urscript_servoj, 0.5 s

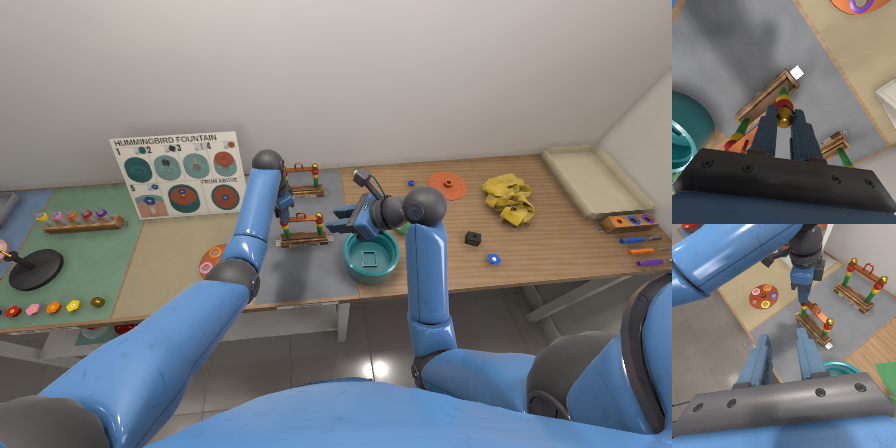R joints -4 5 132 41 -101 145, 477 -48 350, 39 66 -64, 86 -50 0, 33. L joints -11 38 59 0 -98 -42, 643 108 161, 0 0 -100, 79 61 0, 21. Torso joints 837. Base. Camera 101 -6 891, 56 -6 -83, -11 -99 0
servoj([-0.0621, 0.0915, 2.3112, 0.7069, -1.7558, 2.5349]) # right
rq_move(166) # right
servoj([-0.1900, 0.6700, 1.0336, 0.0004, -1.7052, -0.7278]) # left
rq_move(199) # left
set_torso([0.837])
set_base([0.000, 0.000, 0.0000])

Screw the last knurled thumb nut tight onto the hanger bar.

servoj([-0.0599, 0.0920, 2.3103, 0.7087, -1.7565, 2.5341]) # right
servoj([-0.1928, 0.6655, 1.0384, -0.0023, -1.7049, -1.8046]) # left
rq_move(254) # left
set_base([0.000, 0.000, -0.0001])
